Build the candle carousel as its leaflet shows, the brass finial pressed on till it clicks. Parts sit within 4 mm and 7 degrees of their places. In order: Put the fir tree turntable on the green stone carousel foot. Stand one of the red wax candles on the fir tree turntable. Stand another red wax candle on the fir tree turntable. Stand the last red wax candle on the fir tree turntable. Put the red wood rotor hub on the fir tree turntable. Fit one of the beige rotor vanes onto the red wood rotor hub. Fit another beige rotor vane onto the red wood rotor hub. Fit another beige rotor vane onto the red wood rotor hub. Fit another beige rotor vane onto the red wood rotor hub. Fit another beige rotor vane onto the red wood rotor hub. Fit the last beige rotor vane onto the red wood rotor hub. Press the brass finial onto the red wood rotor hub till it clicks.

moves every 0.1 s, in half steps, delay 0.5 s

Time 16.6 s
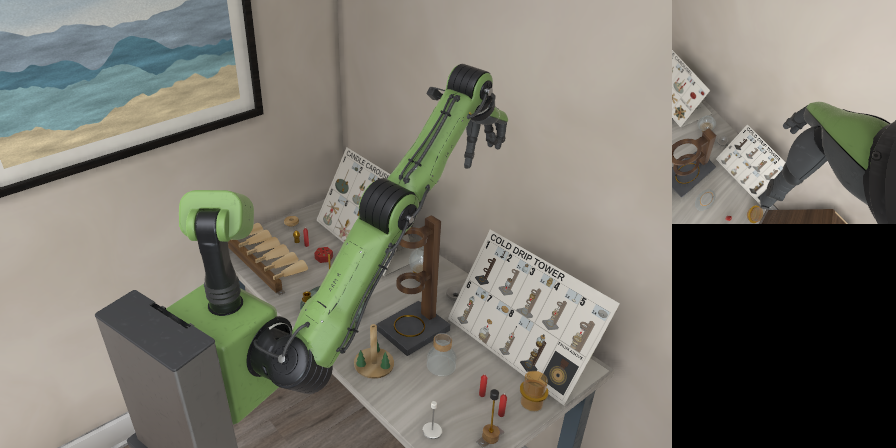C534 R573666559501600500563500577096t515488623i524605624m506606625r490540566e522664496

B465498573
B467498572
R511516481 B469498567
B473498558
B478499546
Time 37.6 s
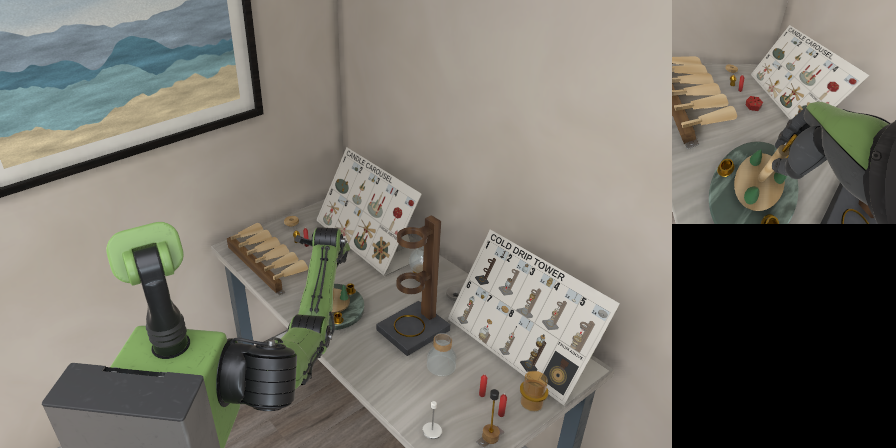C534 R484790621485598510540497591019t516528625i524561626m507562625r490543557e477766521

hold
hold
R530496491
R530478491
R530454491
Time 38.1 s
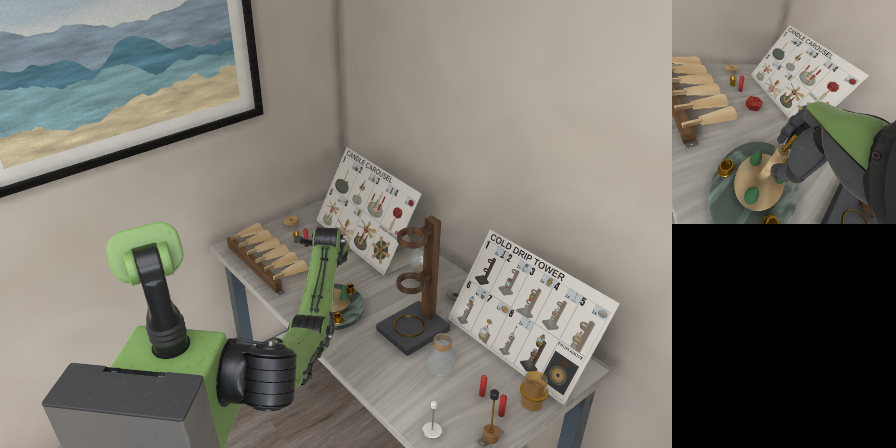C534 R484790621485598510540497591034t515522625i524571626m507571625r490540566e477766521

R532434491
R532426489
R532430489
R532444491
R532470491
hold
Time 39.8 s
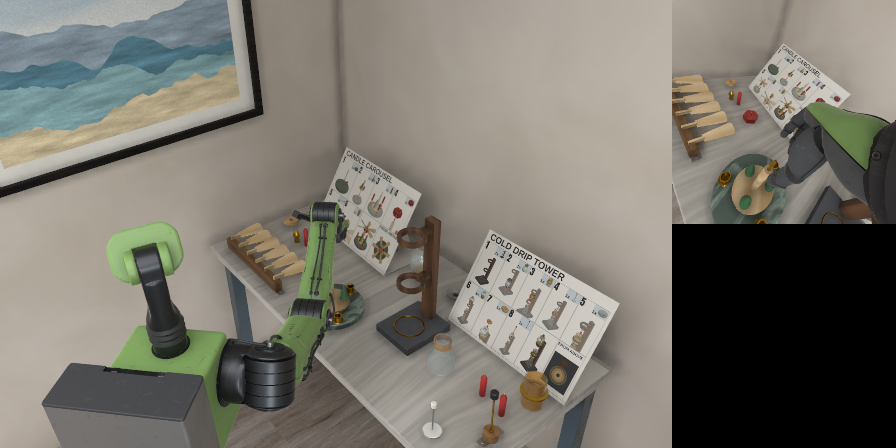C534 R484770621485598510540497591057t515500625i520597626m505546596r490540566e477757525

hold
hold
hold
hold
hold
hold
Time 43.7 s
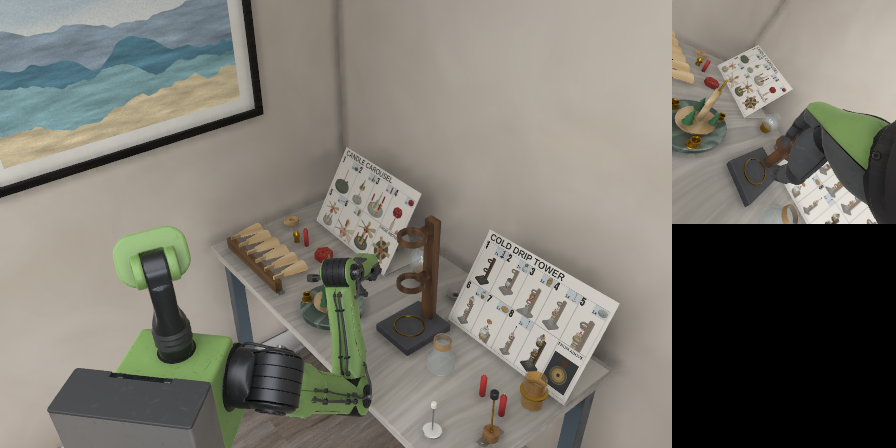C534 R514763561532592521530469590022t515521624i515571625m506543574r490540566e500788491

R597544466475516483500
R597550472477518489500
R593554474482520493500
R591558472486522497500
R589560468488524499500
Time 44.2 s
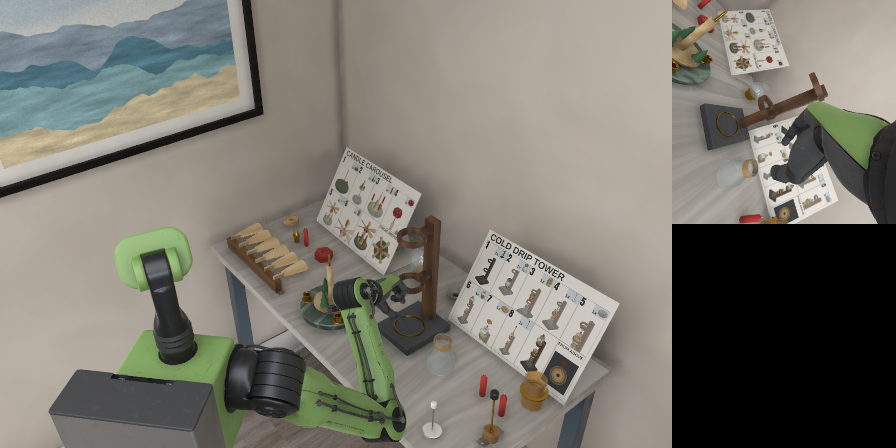C534 R534769545557582501527480594022t515521624i515572625m506543574r490540566e516786473

R587562466490524498500
R582564462490524500500
R580564456492524500500
R576564452494524500500
R570562451496524500500
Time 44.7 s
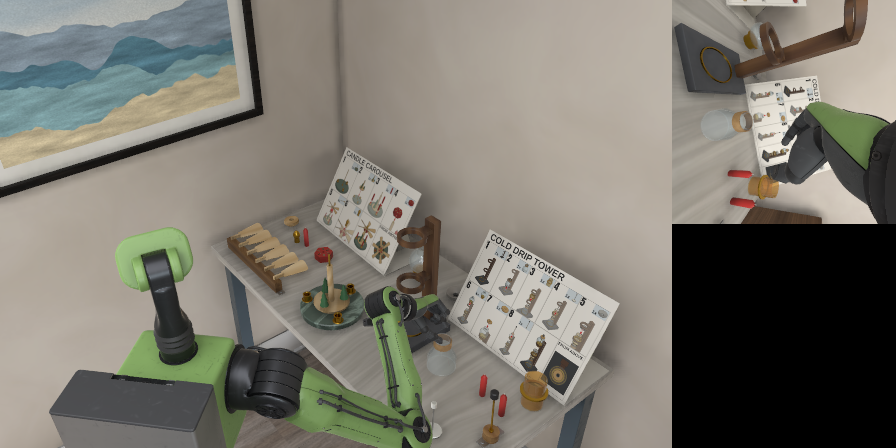C534 R559782536559577476545493589022t515521624i515572625m506543574r490540566e526780461

R562558451496522500500
R548548460498518500500
R533540468500512500500
R517524483500506500500
hold
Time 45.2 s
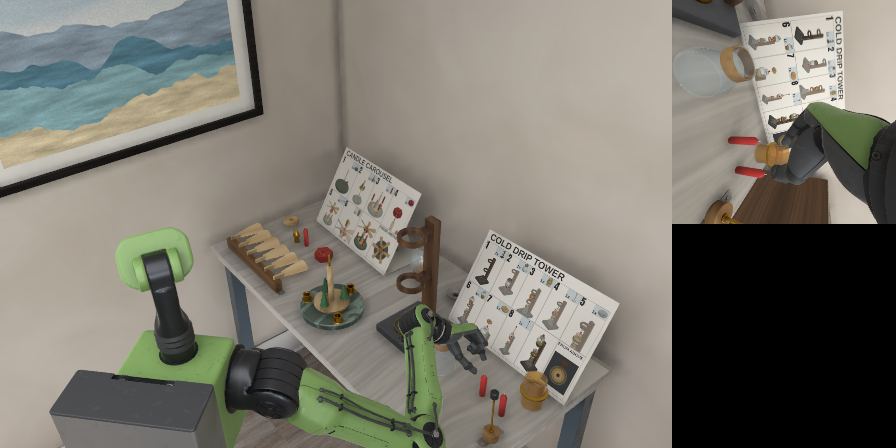C534 R580799524551575458564500577022t515521624i515572625m506543574r490540566e531776453

hold
hold
hold
hold
hold
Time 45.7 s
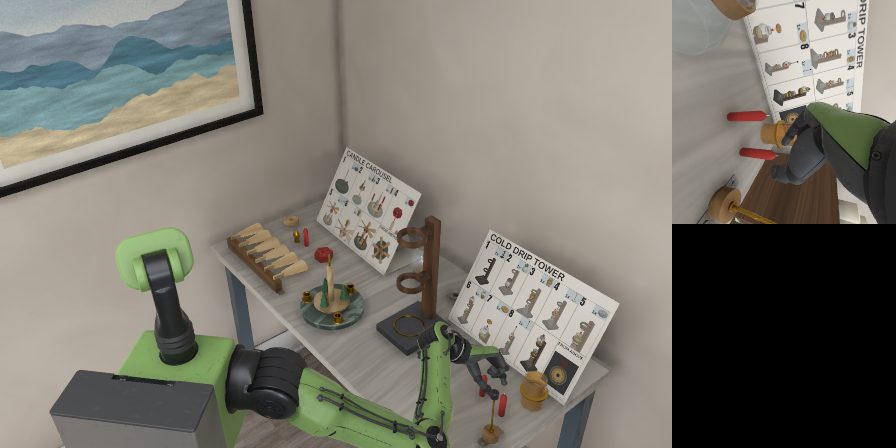C534 R587807516547575453571501571022t515521624i515572625m506543574r490540566e532775450

hold
R500518504500492500500
R502532506500486498500
R506538502500488500500
R512536495500492500500
R514532491
R512524491
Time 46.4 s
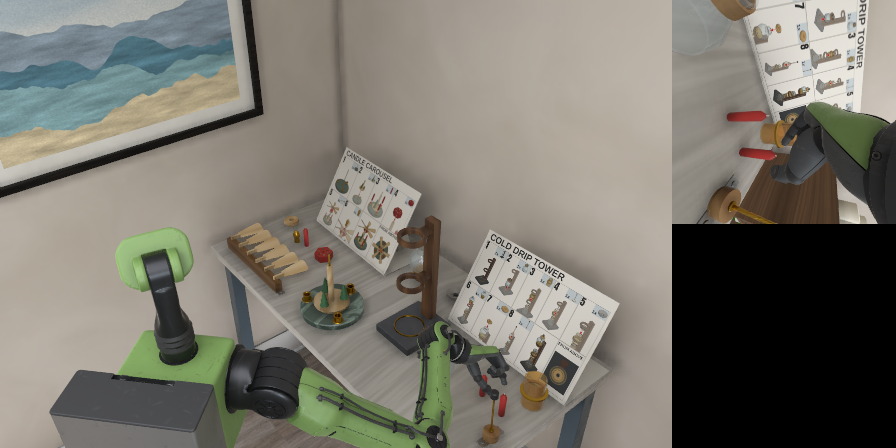C534 R587807517548574453569501572022t515521624i515572625m506543574r490540566e532775449

R508516496502500500500
hold
hold
hold
hold
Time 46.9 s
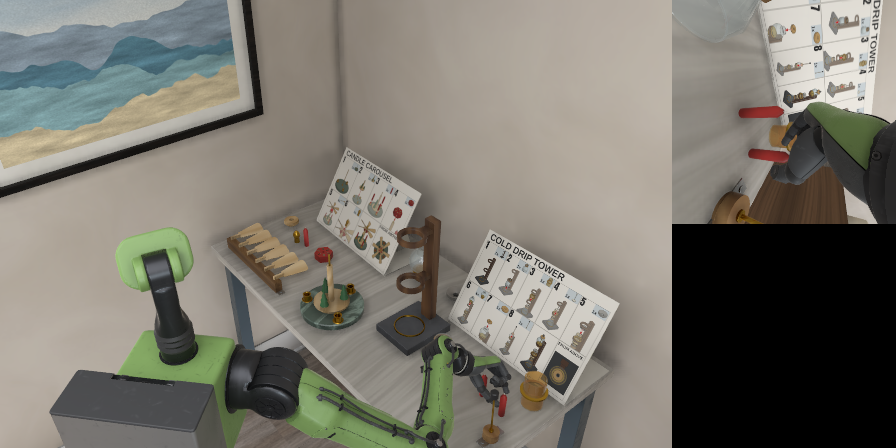C534 R590815515551574456565501576022t515521624i515572625m506543574r490540566e531776446

Rt500504500i500497500
Rt500505500i500496500
hold
Rt500504500i500496500
Rt500504500i500496500
hold
Rt500504500i500496500
Rt500504500i500496500
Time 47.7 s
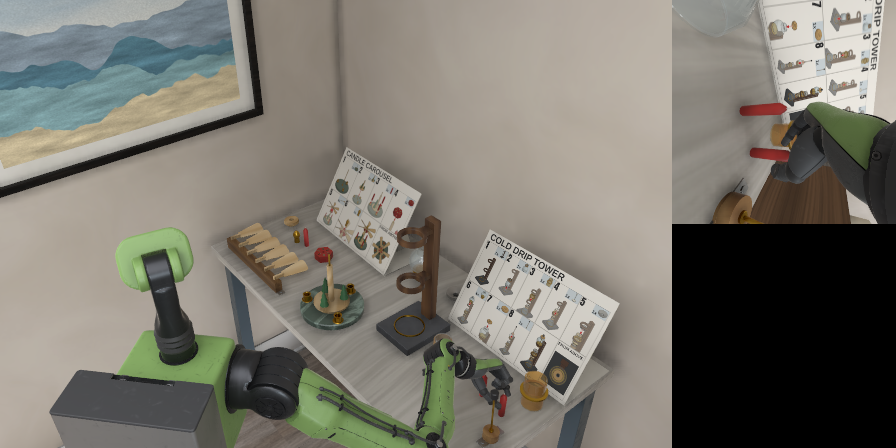C534 R591816515551574457565500576017t515525624i516569625m506543574r490540566e531776446

Ri500496500
Rt500504500i500496500
Rt500504500i500495500
Rt500501500i500499500
Rt500505498i500495498m500500499r500500498
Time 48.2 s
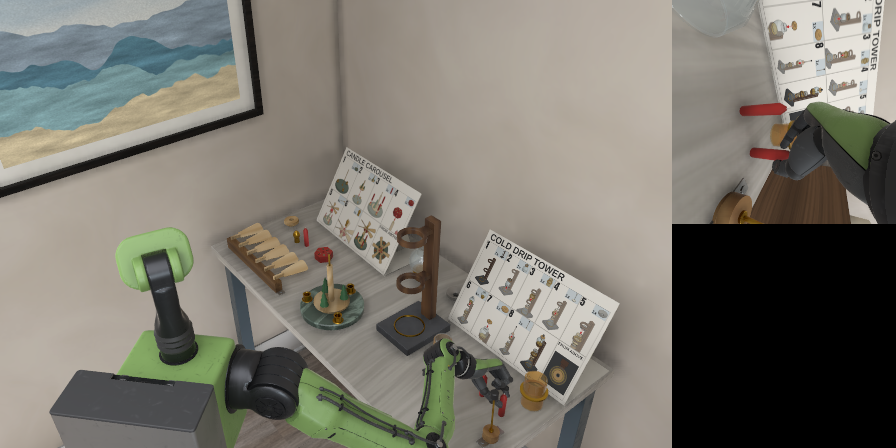C534 R591816515551574457565500576009t515530624i516564625m506543574r490540566e531776446

Rt500508497i501492497m500500497r500500497
Rt501508497
Rt501509498i502492498m500500497r500500497
Ri501492498m500500497r500500497
Rm500500497
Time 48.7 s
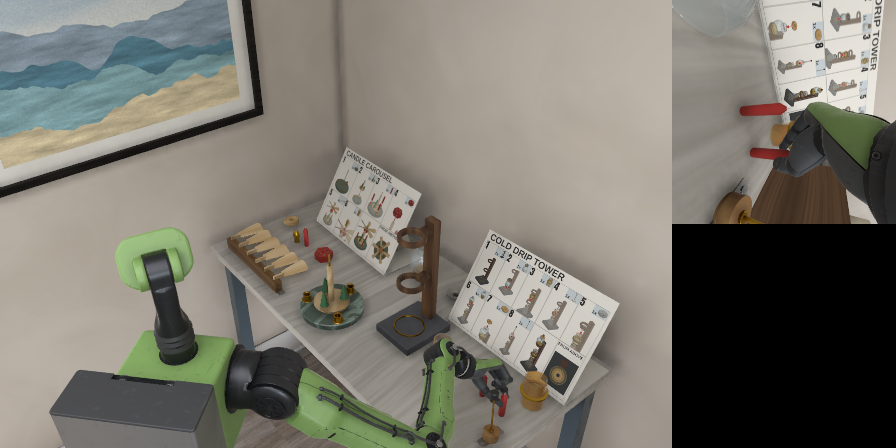C534 R591816515551574457565500576005t515532625i516561626m506543574r490540566e531776446

Rm500500497r500500497
hold
Rm500500497r500501497
hold
hold
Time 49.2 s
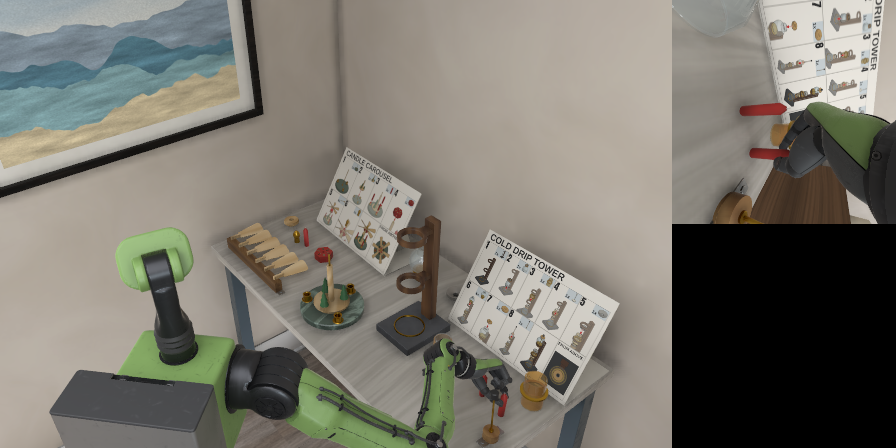C534 R591816515551574457565500576004t515533624i516561625m506544570r490540561e531776446

R500486502500506500500m500500497r500501498
R500468502500512500500
R494458504500514500500
R486456505500512500500m500501499r500501499
R466450508
R444444511498500500500
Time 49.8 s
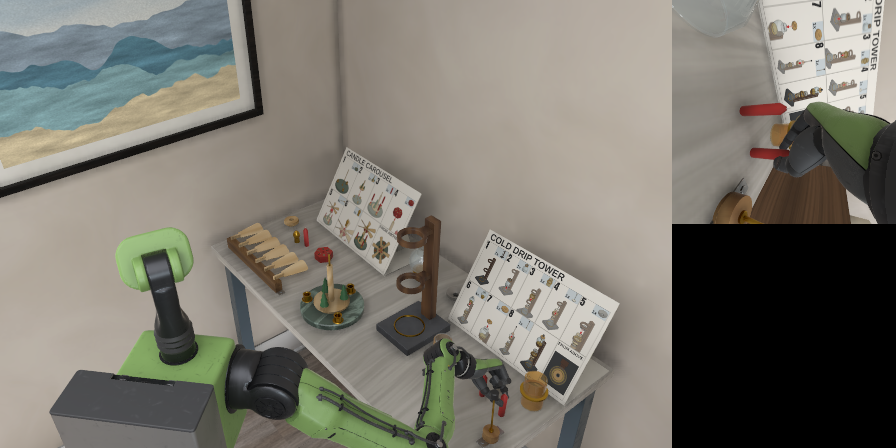C534 R591815515550574456566500575004t515533624i515561625m506544565r490541557e531776446

R424444507496494498500
R414448504498488498500
R414454496498486498500
R420460492498488498500
R433470489498490500500
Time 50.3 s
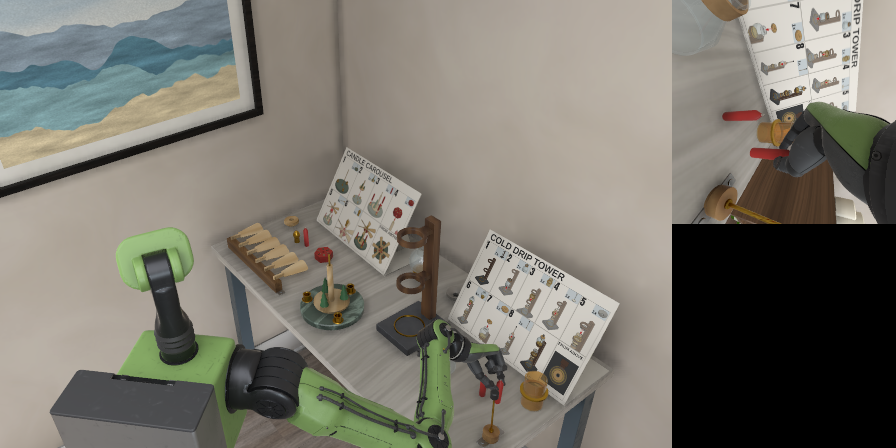C534 R584801517547574452571500570004t515533624i515561625m506545563r490543555e533774450

R449480488498492500500
R472492493
hold
hold
hold
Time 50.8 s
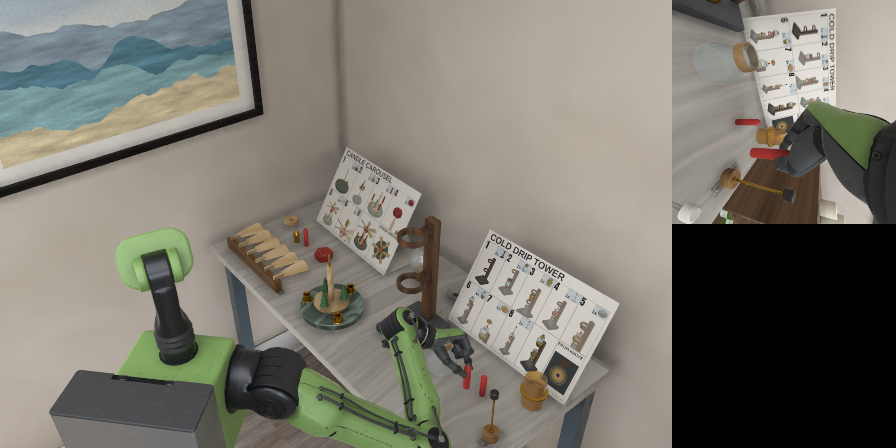C534 R563789516554572457563499578004t515533624i515561625m506545563r490543555e532774447

hold
R498502500
B500500502
B500500510
B500500522
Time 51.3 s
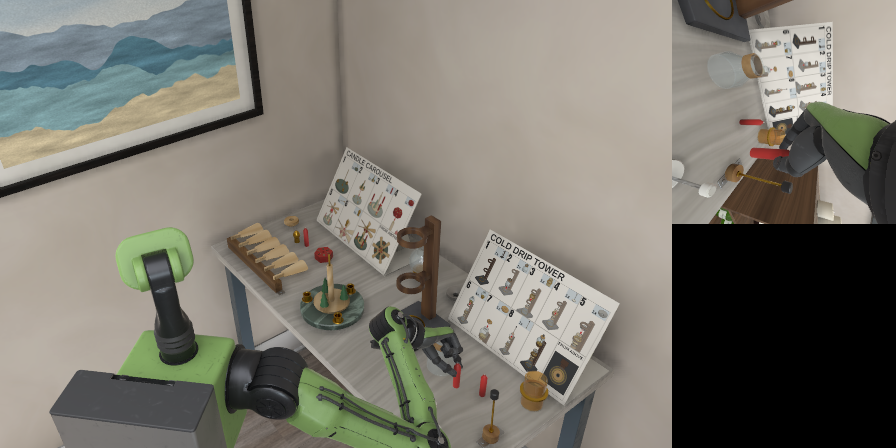C534 R560787515555572458562500579004t515533624i515561626m506545563r490543555e532775447

B500500534
R498502504 B500500544
B500500553
B500500562
B500500568
R498502502498498500500 B499500575
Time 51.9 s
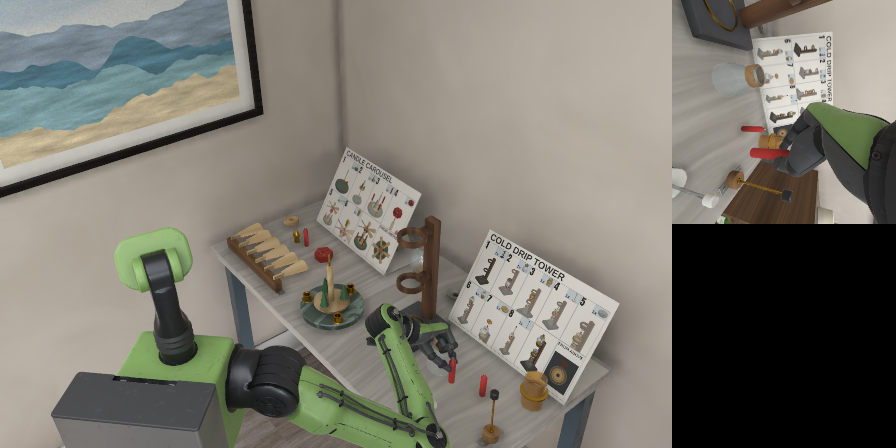C534 R555787522557572461557500582004t515533624i515561625m506545563r490543555e531775454

B499500581
R498502500 B499499583
B500499582
B500499580
B500499578
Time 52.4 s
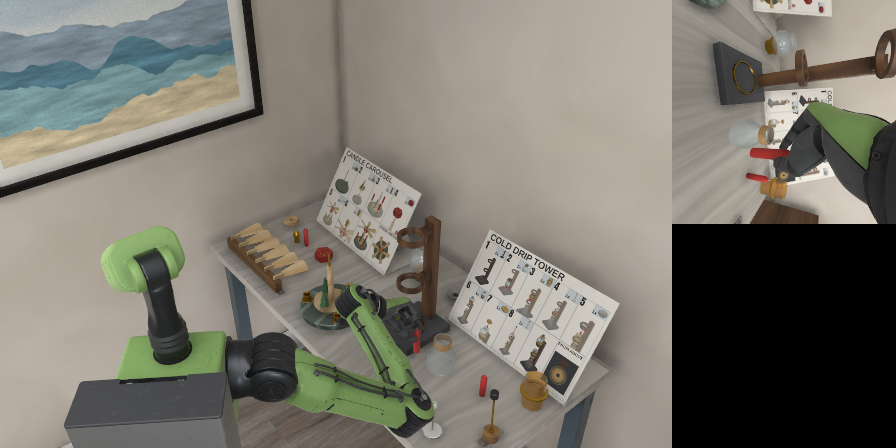C534 R532787551564572474537500593004t515533624i515561626m506545563r490543555e525775479

B500499573
B500499567
B500499560
B500500552
B500500543
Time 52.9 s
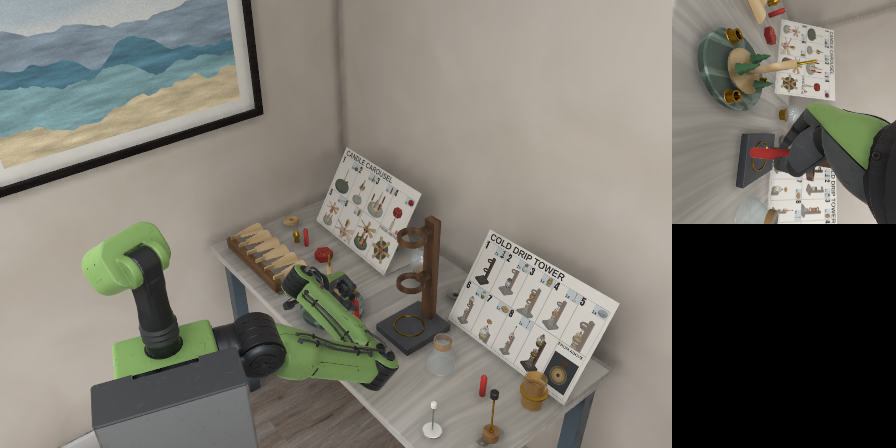C534 R492788582569572494507501600004t515533624i515561626m506545563r490543555e508775508

R516496491502500502500 B500500532
B500500520
R516498497 B500500509
hold
R516496495500500500500
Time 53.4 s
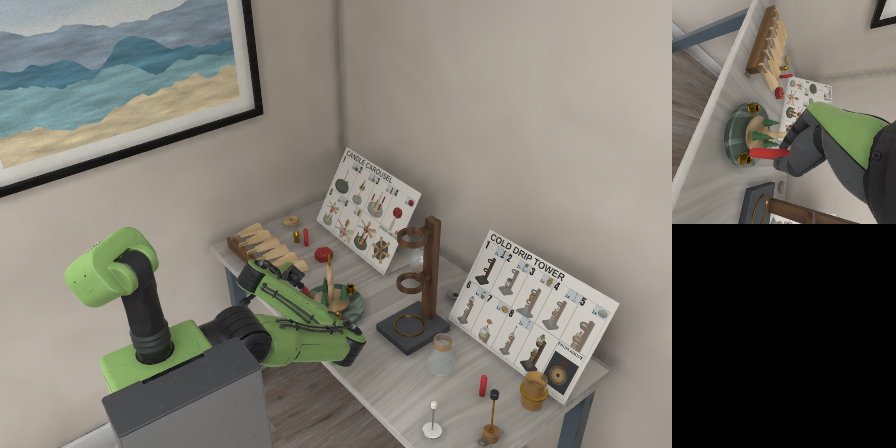C534 R461788593569572509486501599004t515533624i515561626m506545563r490543555e492775525

hold
hold
hold
R515496519502498500500
R518496545502498502500
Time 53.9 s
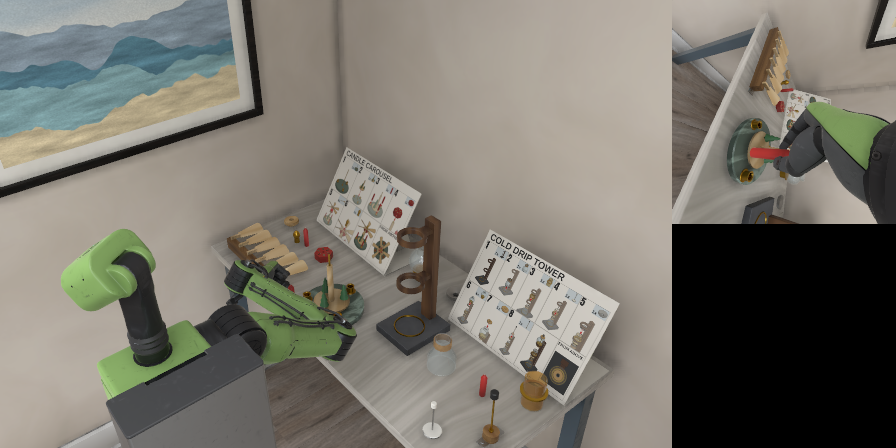C534 R455788594568572512483500599004t515533624i515561626m506545563r490543555e489774527

R521502571502498504500t500508498i502491497
R524510587502498506500
R532516595502498506500
R538522590
R541532570502494504500
R538538548502492502500
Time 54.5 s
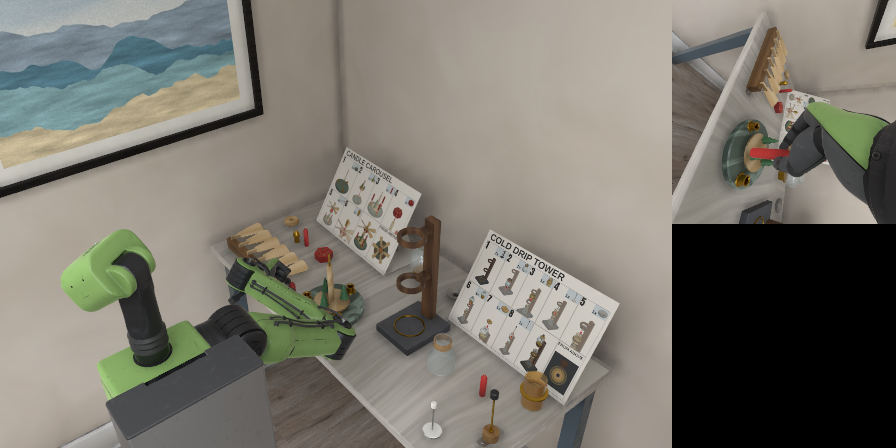C534 R456788601568572513482499598004t515533624i515561625m506545563r490543555e487774530

R529542523502490500500
R518540501502490502500
R514524491
R514506491500496500500
R512496493500498500500
